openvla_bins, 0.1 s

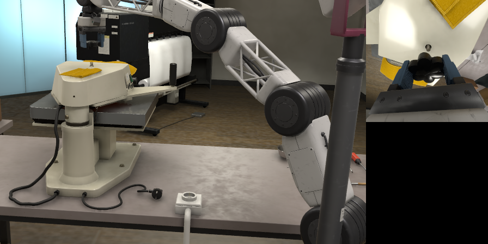R -355 -305 1865, -3 96 27, -85 12 -52, 60. Camera 731, 3 -96 -27

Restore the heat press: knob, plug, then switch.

127 136 130 128 128 128 141
